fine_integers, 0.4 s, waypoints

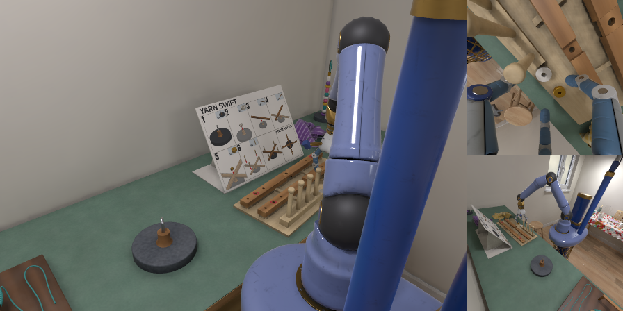R 338 -375 905, 0 -1 -100, 48 -88 0, 81, tips 0 -54 147, 40 23 147, -40 23 147. Base. Camera -169 472 1471, 67 -58 -47, -65 -76 1
33821,-37485,90497,30387,7740,-79,8083,0,-5373,14702,3970,2275,14704,-3972,2273,14704,0,0,0

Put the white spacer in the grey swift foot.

33793,-37533,89969,30405,7747,-38,5822,0,-3683,14703,3081,1789,14709,-3084,1786,14709,51,34,-2
